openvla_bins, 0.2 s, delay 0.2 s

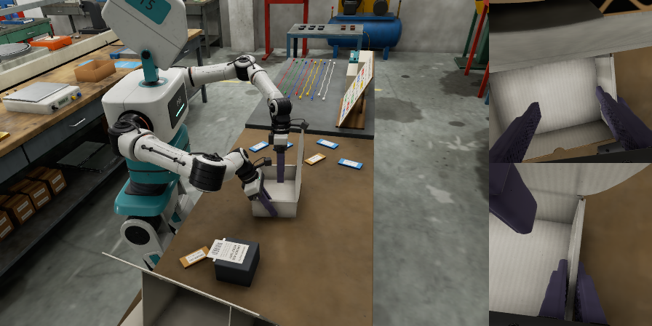R 109 178 1325, 51 75 41, -12 54 -83, 10. L 137 41 1342, 3 92 38, -13 39 -91, 88. Base. Camera 1700, -5 -84 -54

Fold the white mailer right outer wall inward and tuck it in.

128 128 128 128 128 128 15 127 149 104 113 128 130 40 128 128 128
